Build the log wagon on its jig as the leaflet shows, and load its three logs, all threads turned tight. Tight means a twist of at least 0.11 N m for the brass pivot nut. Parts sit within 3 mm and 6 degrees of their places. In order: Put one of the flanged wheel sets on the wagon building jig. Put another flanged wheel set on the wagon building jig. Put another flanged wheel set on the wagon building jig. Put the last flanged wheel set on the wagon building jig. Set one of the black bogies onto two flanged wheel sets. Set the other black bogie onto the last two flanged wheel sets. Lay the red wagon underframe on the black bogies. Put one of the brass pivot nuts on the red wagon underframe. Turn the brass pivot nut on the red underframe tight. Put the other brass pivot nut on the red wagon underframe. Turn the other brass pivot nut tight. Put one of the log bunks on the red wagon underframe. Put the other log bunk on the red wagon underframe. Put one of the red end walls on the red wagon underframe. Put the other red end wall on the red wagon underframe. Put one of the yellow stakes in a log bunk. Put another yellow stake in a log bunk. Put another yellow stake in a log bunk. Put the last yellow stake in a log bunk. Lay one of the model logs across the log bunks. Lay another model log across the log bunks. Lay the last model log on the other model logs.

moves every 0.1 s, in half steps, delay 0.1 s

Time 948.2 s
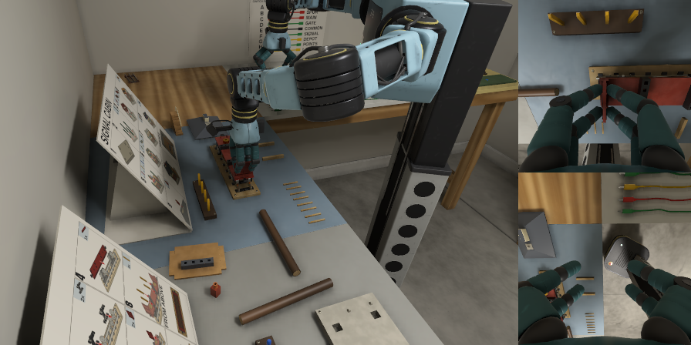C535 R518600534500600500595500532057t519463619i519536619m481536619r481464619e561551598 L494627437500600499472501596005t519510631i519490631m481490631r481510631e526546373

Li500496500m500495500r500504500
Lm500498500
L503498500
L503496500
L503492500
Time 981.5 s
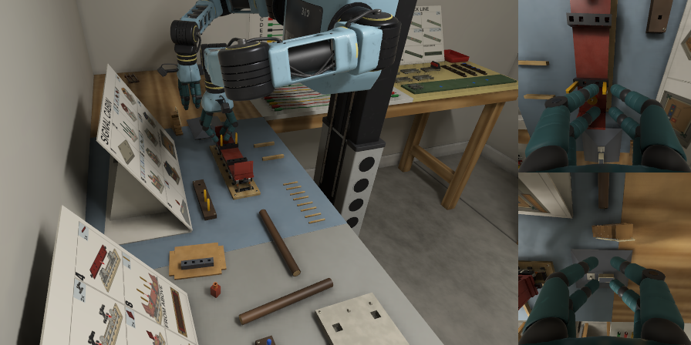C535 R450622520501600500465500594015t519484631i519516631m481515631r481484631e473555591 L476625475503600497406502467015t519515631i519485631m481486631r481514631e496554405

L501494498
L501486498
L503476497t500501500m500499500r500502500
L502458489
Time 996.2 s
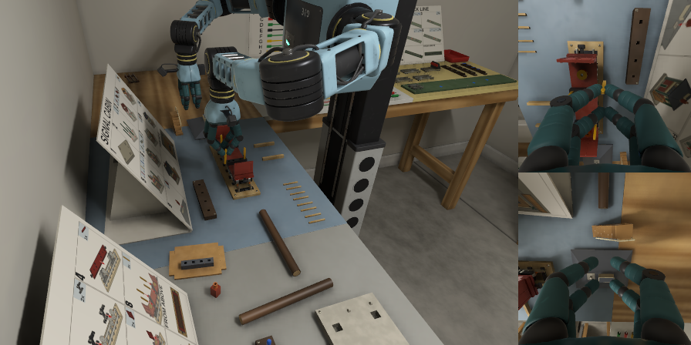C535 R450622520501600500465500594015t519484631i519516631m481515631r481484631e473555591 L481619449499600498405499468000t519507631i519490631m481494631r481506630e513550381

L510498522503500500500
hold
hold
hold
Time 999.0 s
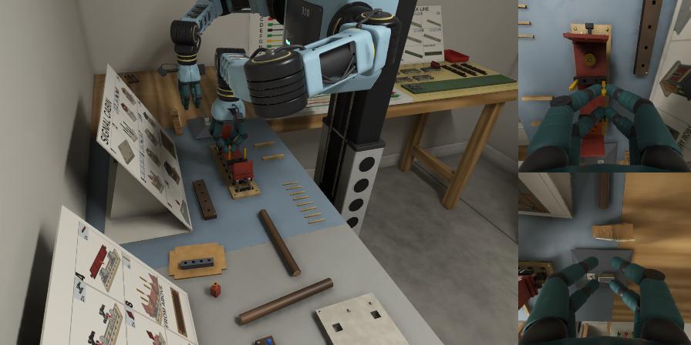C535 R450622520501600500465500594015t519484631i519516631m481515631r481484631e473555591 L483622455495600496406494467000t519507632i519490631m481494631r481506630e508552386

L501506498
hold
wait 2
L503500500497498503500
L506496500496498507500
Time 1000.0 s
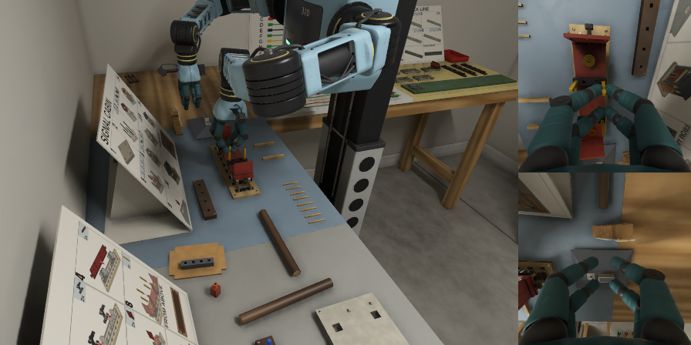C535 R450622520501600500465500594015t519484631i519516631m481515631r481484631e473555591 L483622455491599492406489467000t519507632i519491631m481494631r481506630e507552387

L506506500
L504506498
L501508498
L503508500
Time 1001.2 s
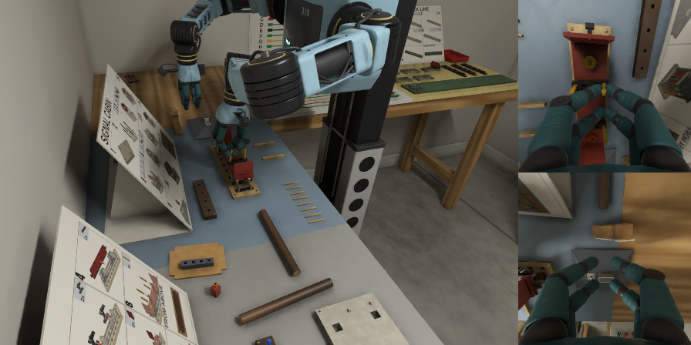C535 R450622520501600500465500594015t519484631i519516631m481515631r481484631e473555591 L484625455488599490407485466000t519507632i519491631m481494631r481506630e507553388

L503498500
hold
hold
hold
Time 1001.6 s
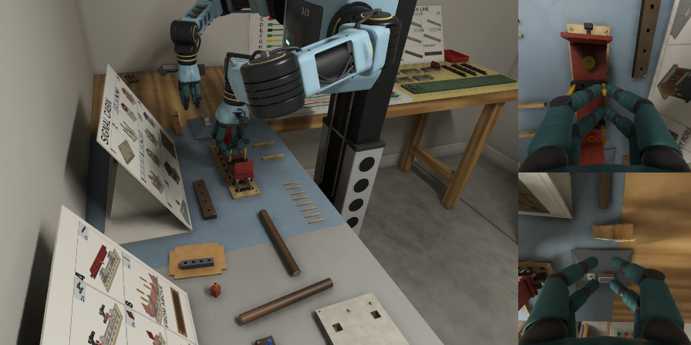C535 R450622520501600500465500594015t519484631i519516631m481515631r481484631e473555591 L484625455488599490407485466000t519507632i519491631m481494631r481506630e507553388

L503502500
L503504500
L503506500
L503506500
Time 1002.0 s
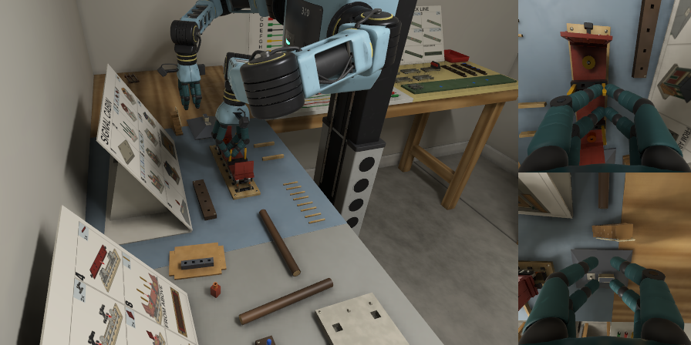C535 R450622520501600500465500594015t519484631i519516631m481515631r481484631e473555591 L484625455488599490407485467000t519507632i519491631m481494631r481506630e507553388

L503500500i500509497
hold
hold
hold
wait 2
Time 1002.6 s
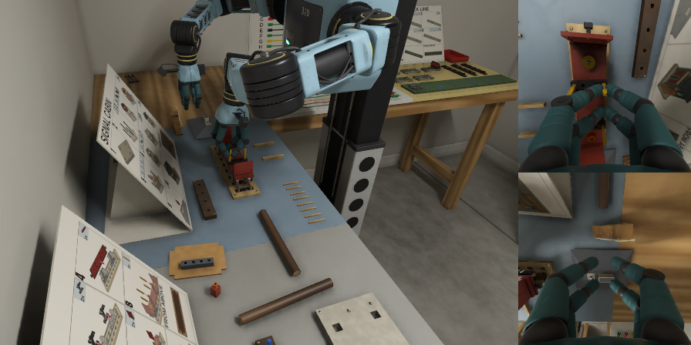C535 R450622520501600500465500594015t519484631i519516631m481515631r481484631e473555591 L484625455488599490407485467000t519508632i519491631m481494631r481506630e507553388

hold
L501500498
L500500500t500494498i500507498m500505498r500495498
Lt500498499i500502499m500502499r500498499
L500500500t500501500i500499500m500499500r500501500
Lt500504500i500497500m500497500r500503500
Lt500505500i500495500m500495500r500505500
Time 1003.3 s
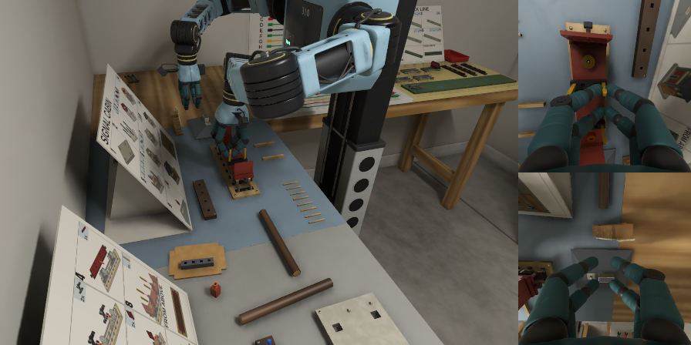C535 R450622520501600500465500594015t519484631i519516631m481515631r481484631e473555591 L483625455488599490407485467003t519509632i519490631m481493631r481508631e507553388

Lt500508499i500492499m500493500r500506500
Lt500505499i500496499m500494500
Lt500502499i500499500r500504500
hold
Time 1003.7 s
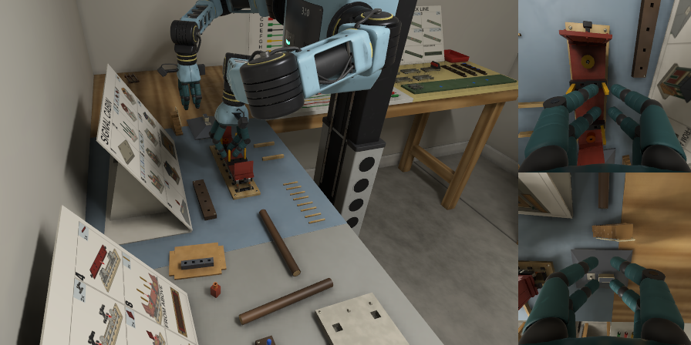C535 R450622520501600500465500594015t519484631i519516631m481515631r481484631e473555591 L483625455488599490407485466016t519516631i519484631m481487631r481513631e507553388

L501496498m500499500
L501494498m500499500
L501486498
L503476497t500506500i500494500m500493500r500507500
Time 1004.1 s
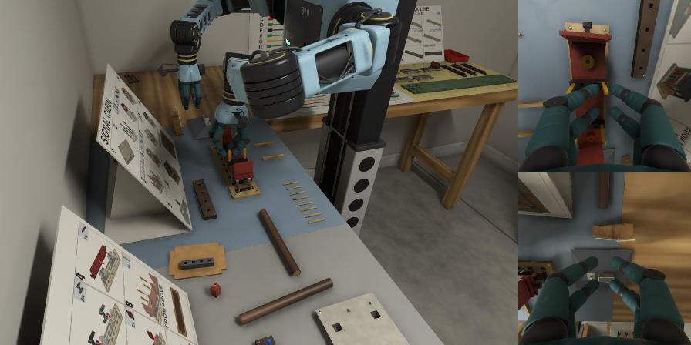C535 R450622520501600500465500594015t519484631i519516631m481515631r481484631e473555591 L483625455488599490407485466015t519515631i519485631m481485631r481515631e507553388

L509460484500498500500t500508500i500492500m500492500r500508500
L517448462500494500500
L528448421501482498500t500503500m500496500
L541458385503468497500
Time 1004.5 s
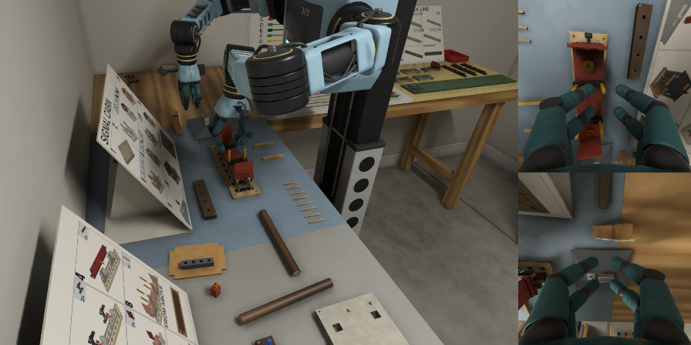C535 R450622520501600500465500594015t519484631i519516631m481515631r481484631e473555591 L484619452488599490408485465029t519523631i519478631m481478631r481522631e509550385

L549468357503450497500
L555478344504434495500
L556486340505424497500
L555490339507418495500
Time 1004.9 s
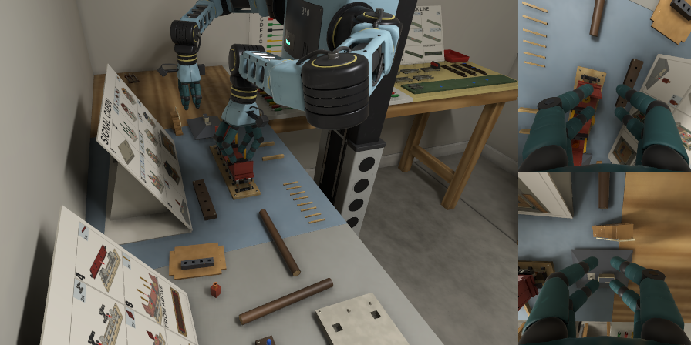C535 R450622519501600500465500594015t519484631i519516631m481515631r481484631e473555591 L491614429492599490421487441030t519523631i519477631m481477631r481523631e528547370

L556496337507416495500
L556500337505416497500
L558506338507416498500
L558510338506416500500
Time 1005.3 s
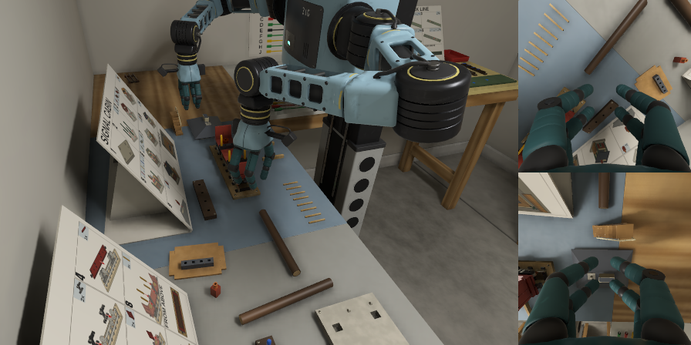C535 R450622519501600500465500594015t519484631i519516631m481515631r481484631e473555591 L500613403498600493455492411030t519523631i519477631m481477631r481523631e559547363

L559516337506416500500
L556520337506416500500e602500532
L556530337506416502500e579504531
L555540341506416502500e558506524
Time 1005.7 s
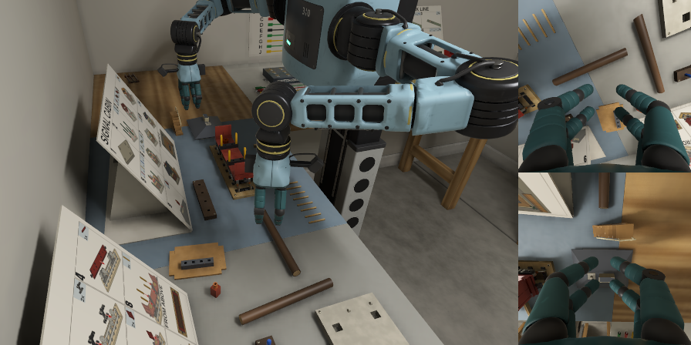C535 R450622519501600500465500594015t519484631i519516631m481515631r481484631e473555591 L509616378500600497499497400030t519523631i519477631m481477631r481523631e581547366

L552554357503426503500e538506517
L545564380502440501500
L534566415499462502500
L520558449499478502500
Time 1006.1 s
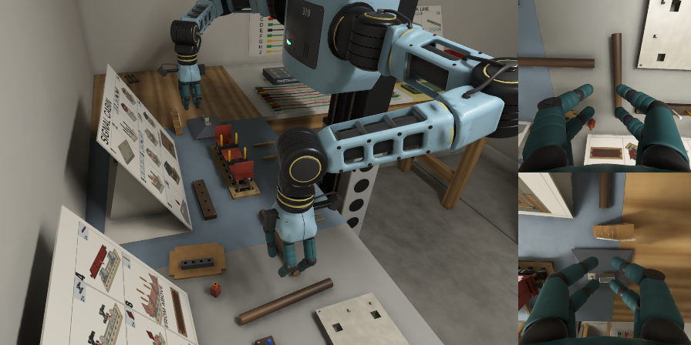C535 R450622519500600500465500594015t519484631i519516631m481515631r481484631e473555591 L516624356500600500537501407030t519523631i519477631m481477631r481523631e589548369

L511538475
L506520490
hold
hold
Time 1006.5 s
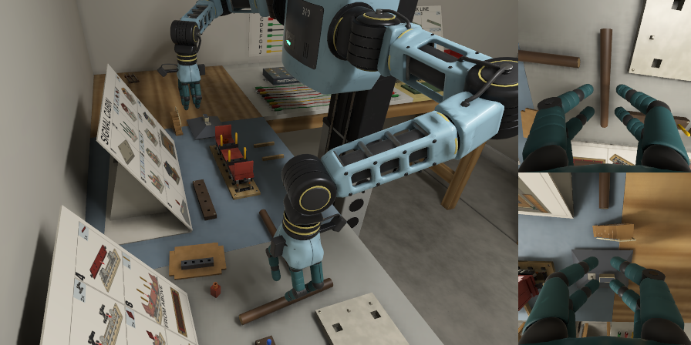C535 R450622519501600500465500594015t519484631i519516631m481515631r481484631e473555591 L518630351499600500543500410030t519523631i519477631m481477631r481523631e588548369

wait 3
L500498503
hold
hold
L499508504
L497518503500502500500
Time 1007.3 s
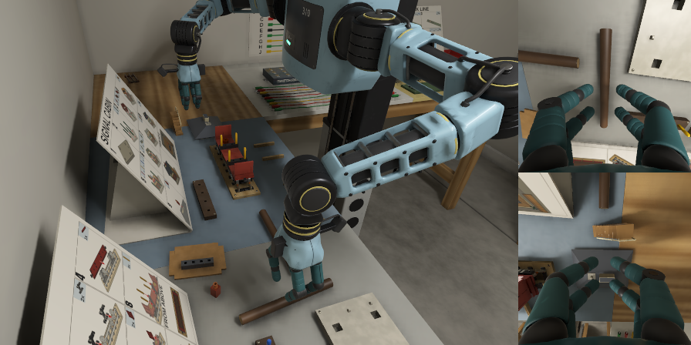C535 R450622519501600500465500594015t519484631i519516631m481515631r481484631e473555591 L518631351499600500543500410030t519523631i519477631m481477631r481523631e588548369

L497530503500502497500
L497538500
L499544502
L502546501
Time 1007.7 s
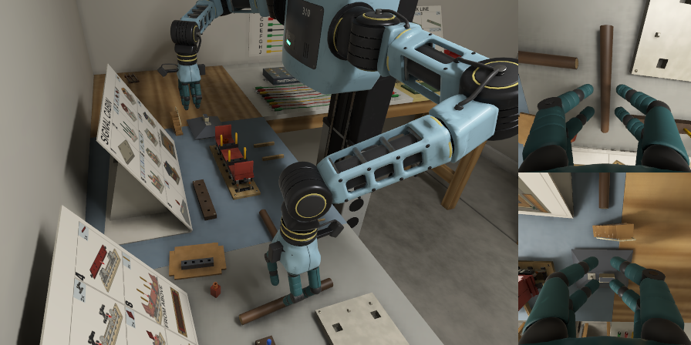C535 R450622519501600500465500594015t519484631i519516631m481515631r481484631e473555591 L517635351500600500543500409030t519523631i519477631m481477631r481523631e585548368

L502540501
L503532503
hold
L502508501
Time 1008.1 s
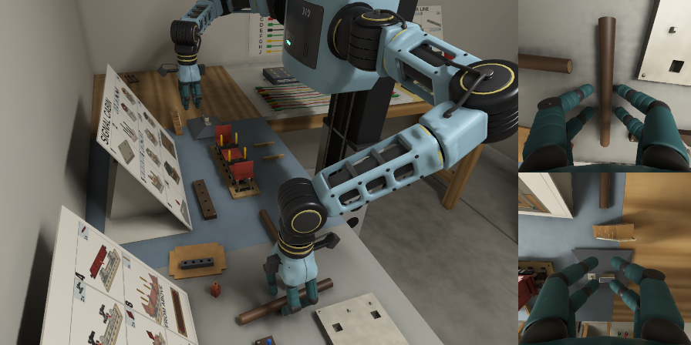C535 R450622519501600500465500594015t519484631i519516631m481515631r481484631e473555591 L517642351500600500543500409030t519523631i519477631m481477631r481523631e581548367

hold
Lt500495500i500505500m500505500r500496500
hold
Lt500495500i500505500m500505500
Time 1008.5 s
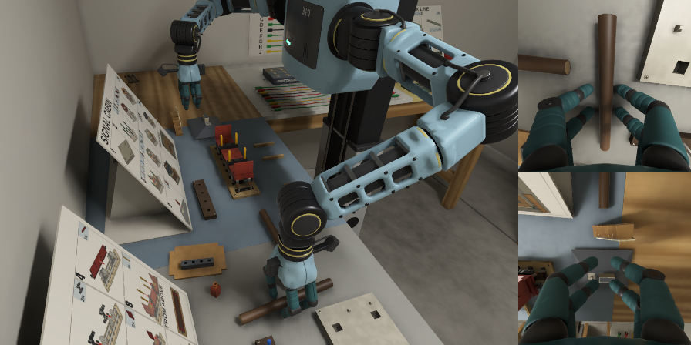C535 R450622519501600500465500594015t519484631i519516631m481515631r481484631e473555591 L517643351500600500542500409028t519522631i519478631m481478631r481522631e581548366

Lt500495500i500505500m500505500r500496500
Lt500495500i500505500m500505500r500496500
Lt500495500i500505500m500505500
Lt500501500i500501500m500500499r500496501
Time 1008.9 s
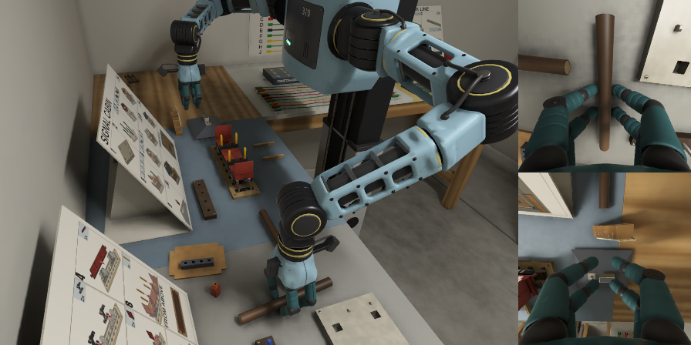C535 R450622519501600500465500594015t519484631i519516631m481515631r481484631e473555591 L517643351500600500542500409017t519516631i519483631m481484631r481518631e581548366

Lt500498499i500503499m500502499r500499500
Lt500493497i500509496m500509496r500493497
Lt500489496i500516493m500516494r500487494
Lt500487495i500519492m500519493r500483493
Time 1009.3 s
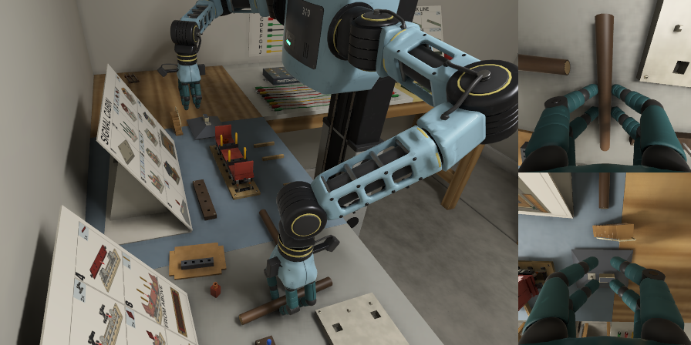C535 R450622519501600500465500594015t519484631i519516631m481515631r481484631e473555591 L517643351500600500542500409014t519515631i519485631m481485631r481516631e581548366

hold
Lm500517493r500484493
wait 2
L502486501
L502470504500502500500
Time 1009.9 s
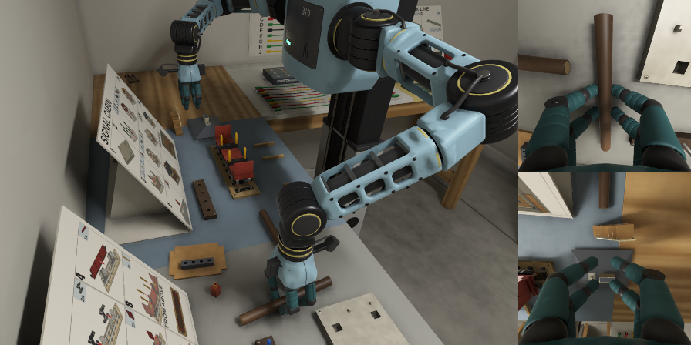C535 R450622519501600500465500594015t519484631i519516631m481515631r481484631e473555591 L517643351500600500542500409013t519514631i519485631m481486631r481516630e581548366

L498446511500504500500
L495426527500510500500
L484410555500520500500
L476404585500534500500
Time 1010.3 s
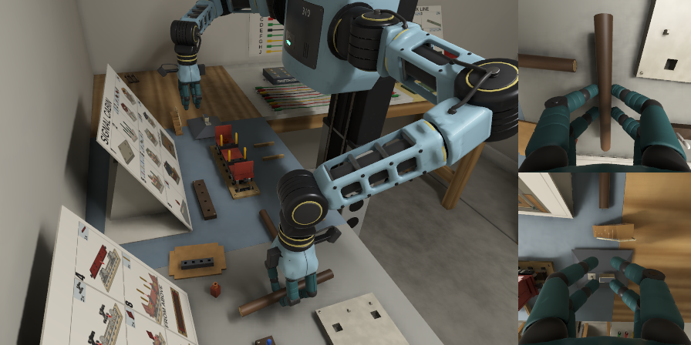C535 R450622519501600500465500594015t519484631i519516631m481515631r481484631e473555591 L517636352500600500541500409013t519514631i519485631m481486631r481515630e584548368

L468412613501548498500
L464424630501560498500
L461440643503568500500
L458452649503574500500
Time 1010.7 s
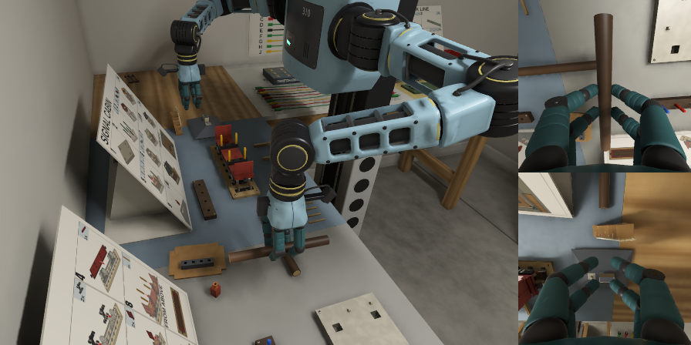C535 R450622519501600500465500594015t519484631i519516631m481515631r481484631e473555591 L512622368500600499519499402013t519514631i519485631m481486631r481515630e586547368

L457464653503574500500
L459472655501576498500
L457478656502574501500e379498475
L459484658502574501500e360496485
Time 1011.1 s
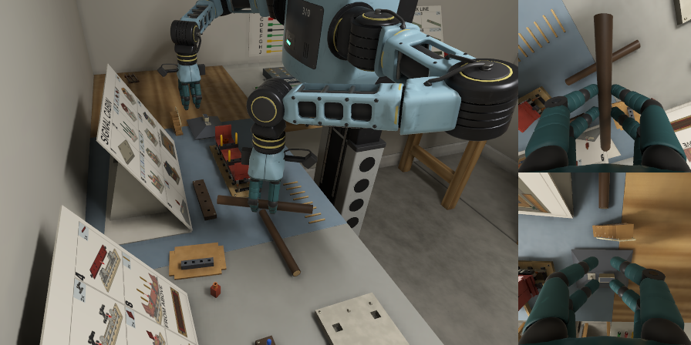C535 R450622519501600500465500594015t519484631i519516631m481515631r481484631e473555591 L505615391500600499479499402013t519514631i519485631m481486631r481515630e575547365

L459488658502574501500e342490496
L459492658501576498500e326490511
L459496658501576498500e319490532
L458500659503574500500
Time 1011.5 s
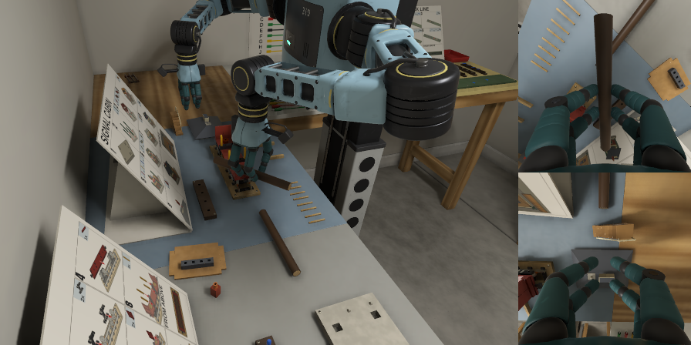C535 R450622519500600501465500594015t519484631i519516631m481515631r481484631e473555591 L498613416500600499442499419013t519514631i519485631m481486631r481515630e551546363

L458504659503574500500
L457508656503572500500
L462512645502562501500
L467514630503546503500
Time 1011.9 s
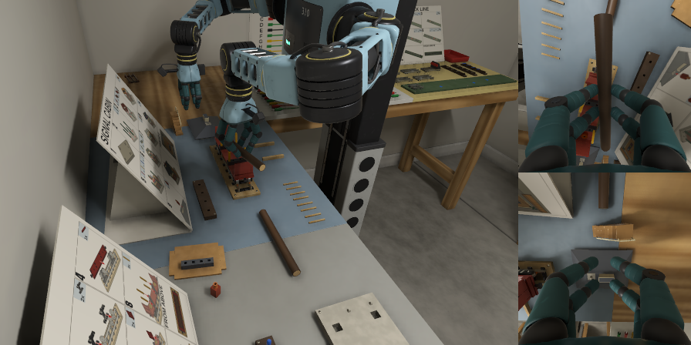C535 R450622519501600500465500594015t519484631i519516631m481515631r481484631e473555591 L489614444501600499412500453013t519514631i519485631m481486631r481515630e517546377

L476516601503530503500
L484518573
L493514542
L499508520
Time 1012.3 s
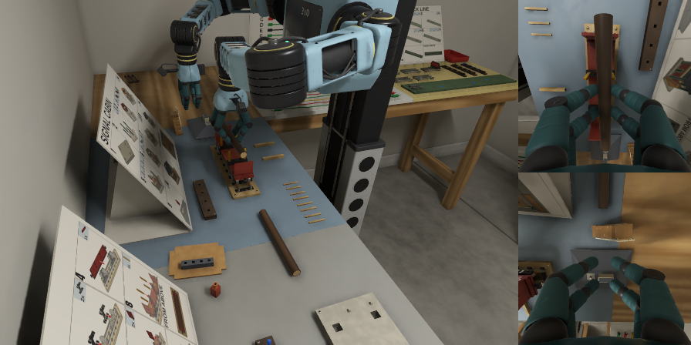C535 R450622520501600500465500594015t519484631i519516631m481515631r481484631e473555591 L485616459500600499405500467013t519514631i519485631m481486631r481515630e507548387

hold
L502500501
hold
hold
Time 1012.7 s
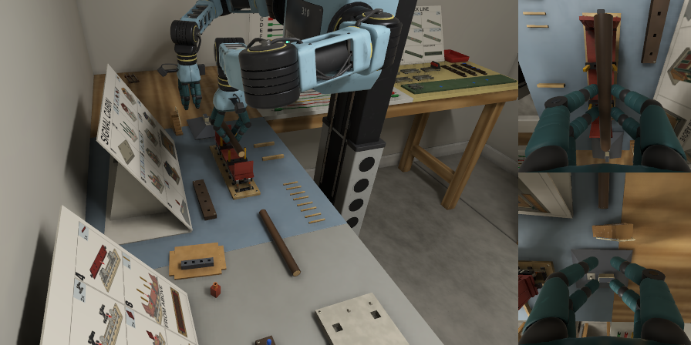C535 R450622520501600500465500594015t519484631i519516631m481515631r481484631e473555591 L485617461500600500405500468013t519514631i519485631m481486631r481515630e505549389

hold
hold
L503500497
L504500495r500483493
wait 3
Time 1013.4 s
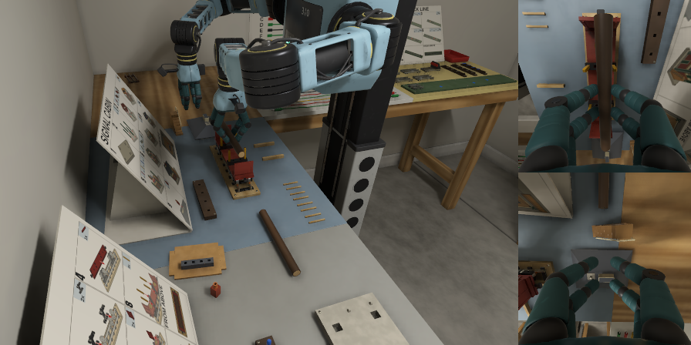C535 R450622520501600500465500594015t519484631i519516631m481515631r481484631e473555591 L485617461500600500405500468013t519514631i519485631m481486631r481515630e506549389

hold
L502500501
L502504504500502500500
L502508504500504500500
L502512504
L502514501
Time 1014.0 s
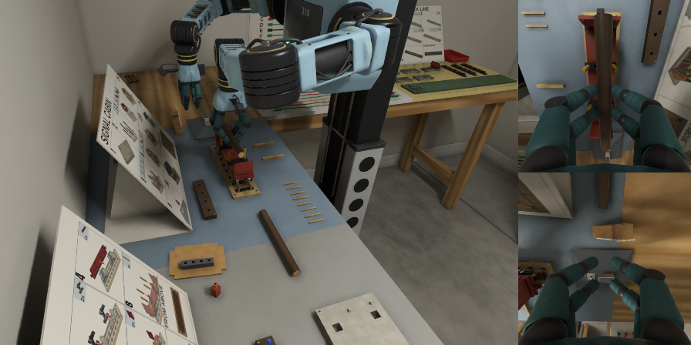C535 R450622520501600500465500594015t519484631i519516631m481515631r481484631e473555591 L485618461500600500405500469013t519514631i519485631m481486631r481515630e505550389

L503514500500502500500
L503514500
L503514500e497500503
L503514500
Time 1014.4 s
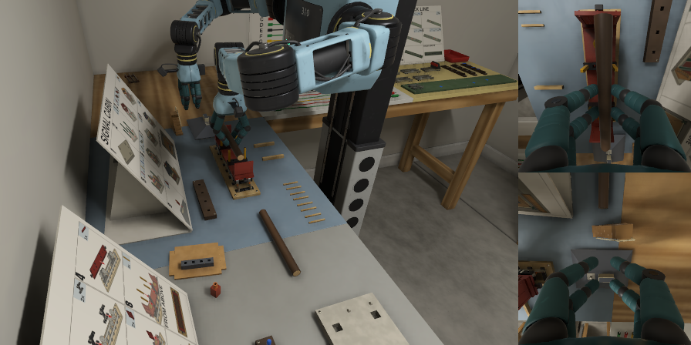C535 R450622520501600500465500594015t519484631i519516631m481515631r481484631e473555591 L485620462500600500405500470013t519514631i519485631m481486631r481515630e505551389

L501514498
L501514498
L501514498
L501514498
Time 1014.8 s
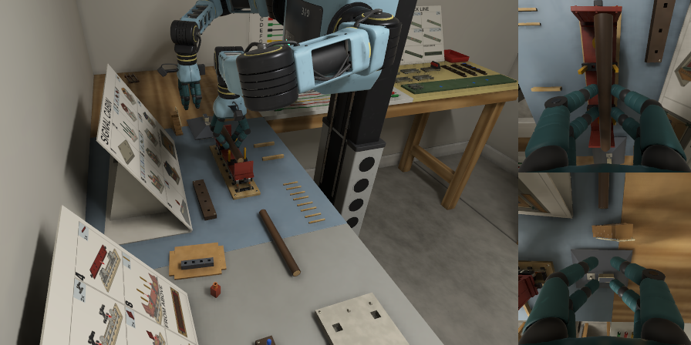C535 R450622520501600500465500594015t519484631i519516631m481515631r481484631e473555591 L485623462500600500404500470013t519514631i519485631m481486631r481515630e505551390

L501514498
L501514498
L501514498
L501512498
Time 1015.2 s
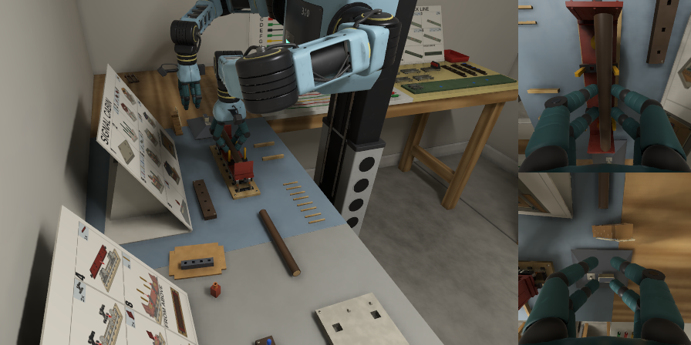C535 R450622520501600500465500594015t519484631i519516631m481515631r481484631e473555591 L484625462500600500404500470013t519514631i519485631m481486631r481515630e505552390

L501510498
L501508498
L503508500
L503508500
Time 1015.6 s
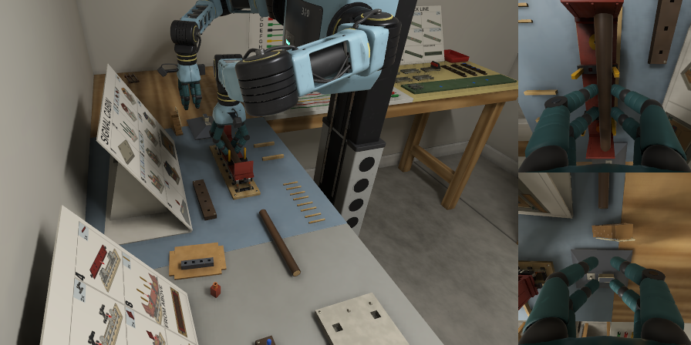C535 R450622520501600500465500594015t519484631i519516631m481515631r481484631e473555591 L484627462500600500404500470013t519514631i519485631m481486631r481515630e505553390

L504506498t500489496r500482492
L503504497
hold
L501500498
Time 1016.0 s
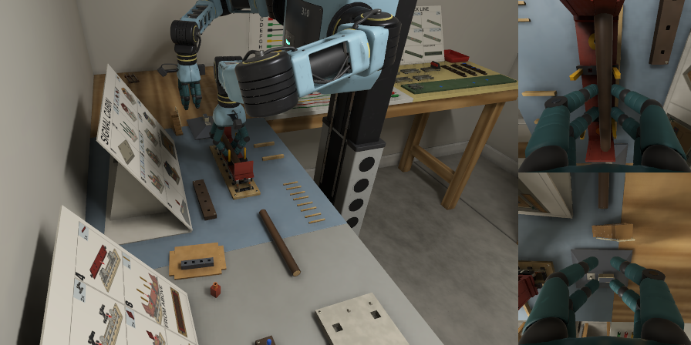C535 R450622520501600500465500594015t519484631i519516631m481515631r481484631e473555591 L484628462500600500404500470013t519514631i519485631m481486631r481515630e505554390

hold
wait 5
Lt500490496i500515494m500514494r500485493
Lt500496499i500506498m500506498r500494498
Lt500501500i500499500m500499500r500501500
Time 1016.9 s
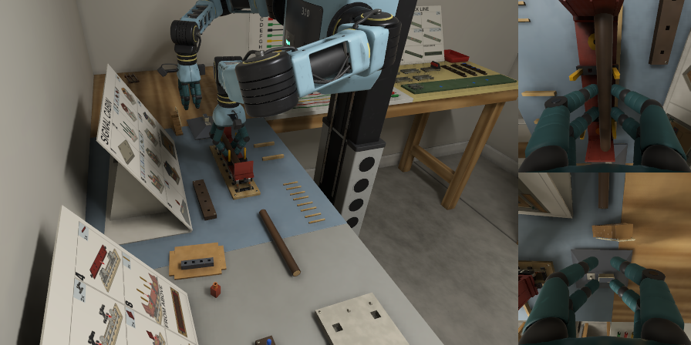C535 R450622520501600500465500594015t519484631i519516631m481515631r481484631e473555591 L484628462500600500404500470013t519514631i519485631m481486631r481515630e505554390

Lt500503500i500497500m500497500r500503500
Lt500505500i500496500m500496500r500505500
hold
Li500497500m500496500r500502500
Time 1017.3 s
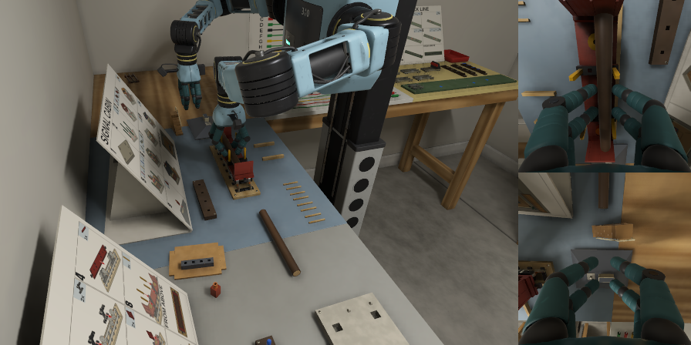C535 R450622520501600500465500594015t519484631i519516631m481515631r481484631e473555591 L484628462500600500404500470021t519518631i519482631m481483631r481519631e505554390

hold
R501498498t500497500i500503500m500504500r500496500 Lt500501500
R486496498t500493500i500507500m500508500r500492500 L503498500
R464492496i500507500r500493500 L503496500r500501501
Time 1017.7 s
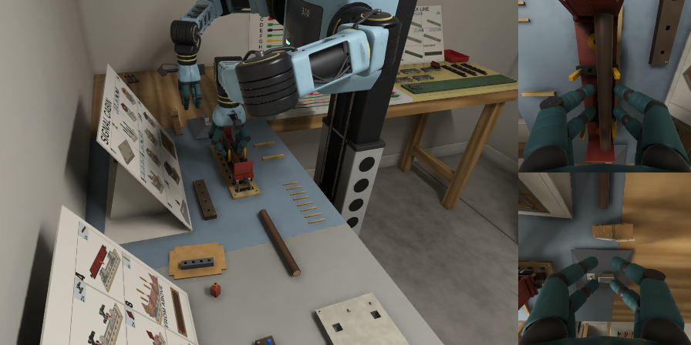C535 R450622520501600500465500594018t519483631i519517631m481517631r481483631e473555591 L484628462500600500404500470025t519520631i519479631m481479631r481520631e505554390

R439488495497500500500 L503488500
R419484493494500498500 L503480497
R410484497491502498500 L502462494
R411488499491502498500 L504444490
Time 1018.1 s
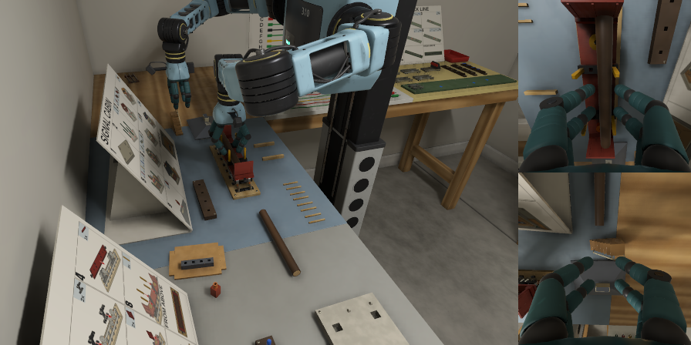C535 R438620519502600498465503594029t519477631i519523631m481523631r481477631e470555588 L484625461500600500404500470025t519521631i519479631m481479631r481521631e505553390

R417496505492502501500 L509430465
R420502507492502501500 L512426431
R424510506492502501500 L519434395
R424516503 L523446369
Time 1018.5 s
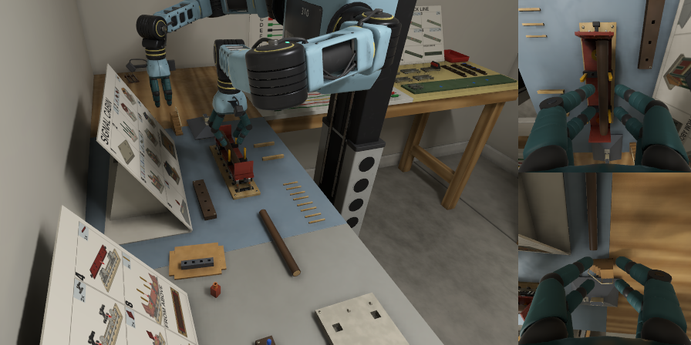C535 R425620520503600494466507594030t519477631i519523631m481523631r481477631e468556586 L485616455500600500404500470025t519521631i519479631m481479631r481521631e508548385

R426524494494500500500 L525464355
R428530488 L525478349
R434534475 L526490348
R441534465 L527500346
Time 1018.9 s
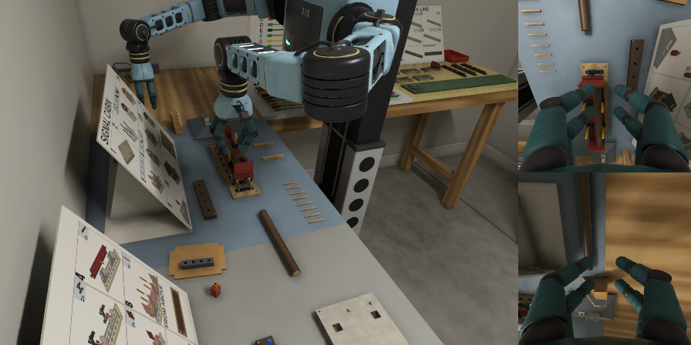C535 R413624519504599491466510594030t519477631i519523631m481523631r481477631e464558580 L488610432499600500404499470025t519521631i519479631m481479631r481522631e528545370

R454532449 L527512346498500499500
R466528439 L526524348
R481522433 L525540361
R494514437 L522550379498500499500
